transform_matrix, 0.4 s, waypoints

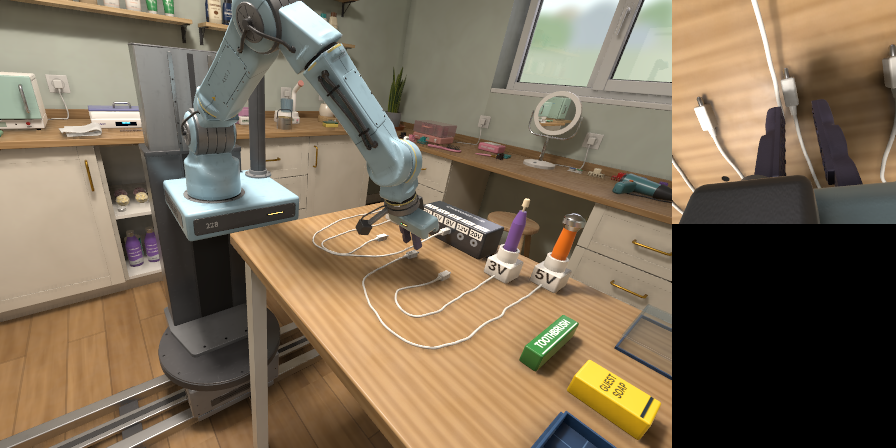R 564 268 50, 2 42 -91, 100 -5 -1, 22. Base. Camera 969 -250 366, -72 55 -42, 58 81 8
matrix: 0.052 0.998 0.017 0.564 0.907 -0.055 0.417 0.268 0.418 -0.006 -0.909 0.050; gripper: 0.022
base: 0.000 0.000 0.000

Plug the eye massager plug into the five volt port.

matrix: 0.054 0.998 0.020 0.572 0.908 -0.057 0.415 0.292 0.415 -0.004 -0.910 0.029
